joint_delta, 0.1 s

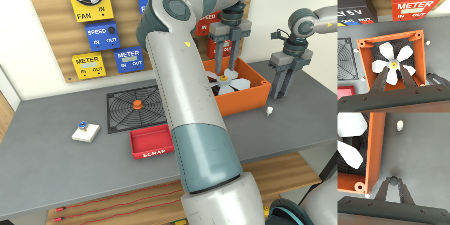R joints 122 37 -114 108 -67 80 -119, 559 -187 35, 0 0 -100, 5 -100 0, 31. L joints 123 7 -113 70 -54 87 -122, 656 -1 125, 0 0 -100, 5 -100 0, 43. Torso joints 466. Base. Camera 3 355 546, 74 -15 -66, -24 -97 -5

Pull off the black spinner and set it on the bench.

R489501495507488489506469 L488504495519490479510500 B500500500
